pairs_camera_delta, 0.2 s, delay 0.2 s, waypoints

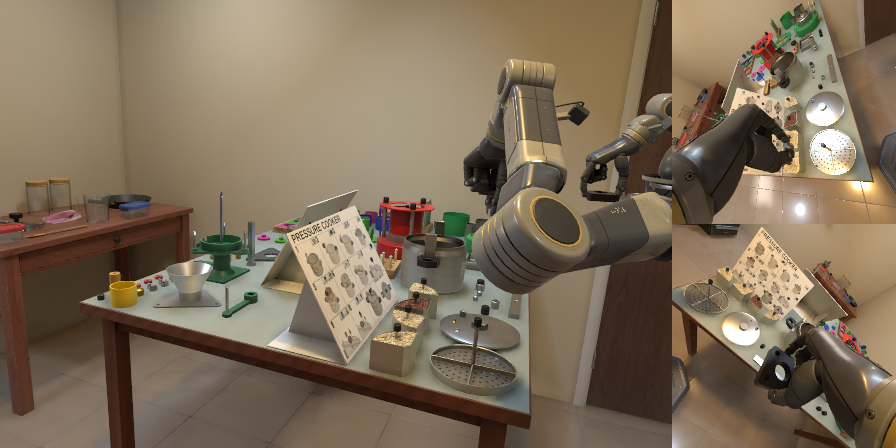R 644 -76 1122, -5 97 22, -97 -10 21, 38, tips 14 10 124, 15 80 125, 7 45 63, -10 43 56, -22 41 51. L 285 -29 838, -4 98 21, 2 21 -98, 2, tips 15 -35 124, 16 -59 126, 7 -45 63, -10 -43 56, -22 -42 51. Base. Camera 493, 4 -98 -21

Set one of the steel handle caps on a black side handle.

R: position x=+0 y=+0 z=+0 rotation rx=-0.1 ry=-0.6 rz=+0.0 grip=-16 thumb thumb_x=+2 thumb_y=+22 thumb_z=-3 index index_x=+2 index_y=-22 index_z=-4 middle middle_x=+0 middle_y=-1 middle_z=+0 ring ring_x=+0 ring_y=+0 ring_z=+0 little little_x=+1 little_y=-1 little_z=+1 | L: position x=+0 y=+0 z=+0 grip=-2 thumb thumb_x=+1 thumb_y=-15 thumb_z=-5 index index_x=+2 index_y=+14 index_z=-5 middle middle_x=+0 middle_y=+0 middle_z=+1 ring ring_x=+0 ring_y=+1 ring_z=+0 little little_x=+1 little_y=+1 little_z=+1 | base forward=+56 left=-116 turn_left=+6.8
